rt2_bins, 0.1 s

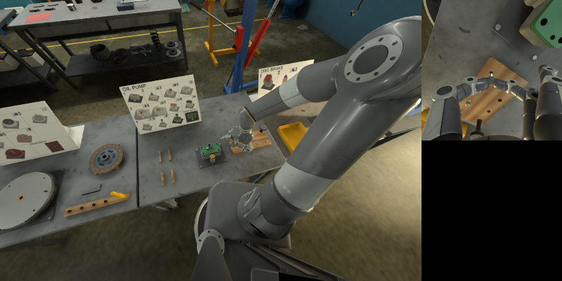R 414 57 59, 0 0 -100, 57 82 0, 5, tips 0 -16 158, 30 104 172, 0 13 161, -30 100 175. Base. Head 8 60. Camera 6 166 791, 50 7 -87, 14 -99 0

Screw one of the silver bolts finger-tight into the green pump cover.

0 126 133 141 128 127 139 255 128 128 128 128 128 128 128 128 128 128 128 128 128 128 128 128 128
